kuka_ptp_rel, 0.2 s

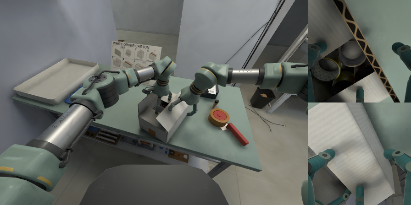R joints 98 39 -109 105 -110 65 55, 535 -136 156, 20 27 -94, -98 14 -17, 99, tips 0 -58 147, 50 29 147, -49 29 147. L joints 83 -3 -89 53 -139 109 76, 602 -25 123, 8 11 -99, 59 80 13, 131, tips 0 73 147, 64 -36 146, -65 -36 146. Torso joints 397. Base. Head 0 46. Camera 106 -1 633, 69 0 -72, 0 -100 0

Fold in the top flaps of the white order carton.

R: PTP_REL {A1 -3.06, A2 0.93, A3 0.53, A4 0.29, A5 -2.59, A6 -4.02, A7 1.93}
R: GRIP(100.8)
R: SET_middle({middle_x -1.1, middle_y 0.3, middle_z 0.1})
L: PTP_REL {A1 0.57, A2 0.14, A3 0.01, A4 0.18, A5 0.23, A6 0.43, A7 -0.24}
L: GRIP(131.8)
